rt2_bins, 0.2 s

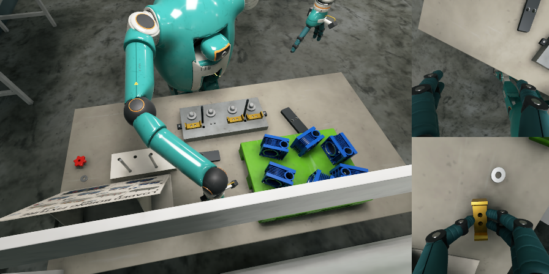R 613 -324 42, 2 -1 -100, 100 -9 2, 19, tips 0 -18 145, 12 18 146, -12 17 146. L 306 380 222, 0 1 -100, 1 -100 -1, 126, tips 0 75 145, 12 -74 147, -12 -74 147. Base. Camera 749 -436 822, -42 27 -87, 56 83 -1

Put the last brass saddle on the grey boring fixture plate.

0 103 147 138 128 128 121 247 128 128 128 128 128 128 128 128 128 128 128 128 128 128 128 0 128 128 128 128 128 128 128 128 128 128 128 128
